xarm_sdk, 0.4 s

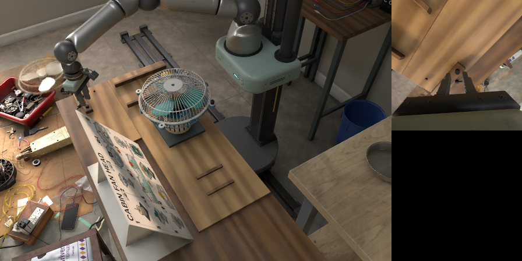R 727 -47 886, 0 0 -100, 68 74 0, 28. Base. Camera 744 1024 1797, -27 -60 -76, -89 45 -4
arm.set_servo_cartesian([726.5, -47.0, 886.3, -179.9, 0.1, 137.4])
arm.set_gripper_position(216)
base.move(0.0, 0.0, 0.0)

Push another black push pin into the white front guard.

arm.set_servo_cartesian([728.4, -46.5, 865.5, -179.9, 0.0, 137.4])
